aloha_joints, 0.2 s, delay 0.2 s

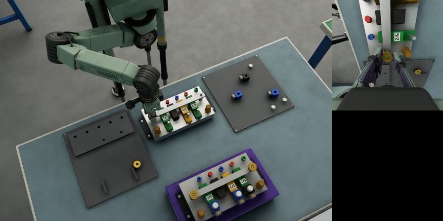R joints 83 113 -69 119 -60 96 134, 583 -107 94, 0 0 -100, 100 -4 0, 26. Torso joints 573. Base. Camera 1079 -247 1149, -41 17 -90, 41 91 -2
[1.454, 1.964, -1.202, 2.082, -1.049, 1.674, 2.345, 0.21, 0.573, 0.000, 0.000, 0.000]

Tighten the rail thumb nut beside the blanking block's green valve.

[1.455, 1.968, -1.204, 2.083, -1.045, 1.670, 2.366, 0.30, 0.573, 0.000, 0.000, 0.000]
